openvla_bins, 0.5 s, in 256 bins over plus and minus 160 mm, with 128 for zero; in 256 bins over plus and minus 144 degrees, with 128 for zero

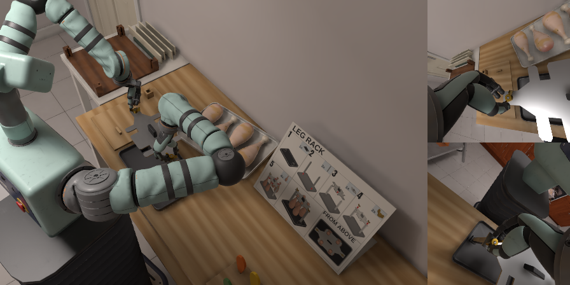R -136 41 1293, 30 48 83, -83 55 -1, 19, tips 13 24 104, 18 55 105, 4 55 105. L -283 -136 1416, -10 85 51, -28 47 -84, 19, tips 13 -24 104, 17 -55 106, 3 -55 106. Base. Camera 1262, 0 -64 -77

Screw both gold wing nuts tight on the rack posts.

127 128 128 128 136 137 15 128 128 129 128 128 128 128 127 128 128 136 138 128 132 133 60 128 128 128 128 128 128 128 128 128 128 128 128
